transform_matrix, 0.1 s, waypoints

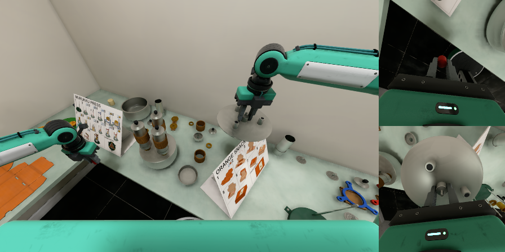R 497 -220 382, 0 0 -100, -2 -100 0, 27. L 419 448 175, 0 0 -100, -3 -100 0, 23. Base. Head 0 47. Camera 133 -1 721, 68 0 -73, 0 -100 0
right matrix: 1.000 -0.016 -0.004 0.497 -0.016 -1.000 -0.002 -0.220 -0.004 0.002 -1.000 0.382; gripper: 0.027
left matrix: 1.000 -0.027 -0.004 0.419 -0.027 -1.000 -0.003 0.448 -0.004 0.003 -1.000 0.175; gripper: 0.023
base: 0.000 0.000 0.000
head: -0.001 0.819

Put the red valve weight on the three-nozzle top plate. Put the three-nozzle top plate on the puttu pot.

right matrix: 1.000 -0.008 -0.006 0.498 -0.008 -1.000 -0.003 -0.219 -0.006 0.003 -1.000 0.384; gripper: 0.000
left matrix: 1.000 -0.027 -0.003 0.420 -0.027 -1.000 -0.005 0.448 -0.003 0.005 -1.000 0.175; gripper: 0.000
base: 0.034 0.041 0.001
head: -0.007 0.822
